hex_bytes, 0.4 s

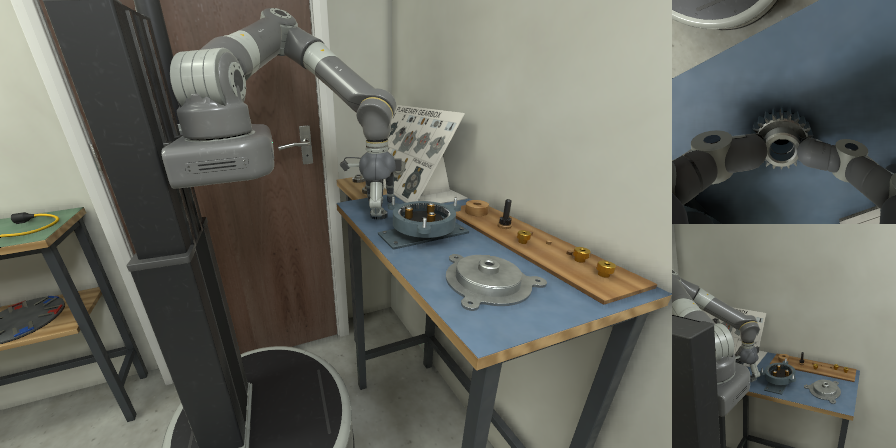R 99 361 879, 0 100 4, 20 -4 98, 21, tips 0 -25 158, 30 100 175, 0 20 160, -30 100 175. Camera 372, -3 41 91, 100 7 0

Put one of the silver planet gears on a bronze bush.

80180B74E800800800F51800800800800800800800800800800800800
